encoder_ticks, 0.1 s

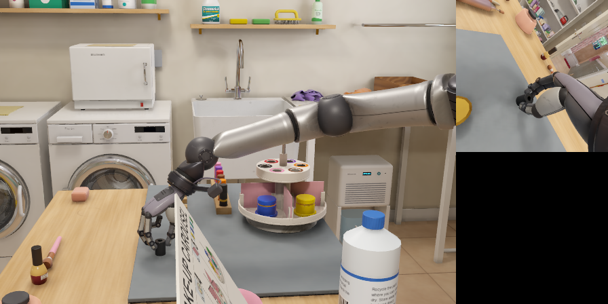R joints 65 61 103 56 -90 -39 -9, 596 -436 37, 0 0 -100, 100 0 0, 17, tips 13 23 104, 20 53 105, 5 53 105, -9 34 55. Torso joints 833. Base. Camera 835 512 486, -37 -89 -26, -93 38 1
2790,2740,3225,2684,1025,1600,1951,17,13,23,104,20,53,105,5,53,105,-9,34,55,833,0,0,2048

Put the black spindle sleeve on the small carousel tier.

2795,2744,3225,2689,1023,1595,1954,1,14,32,102,19,51,104,5,49,103,-9,34,52,833,0,0,2048
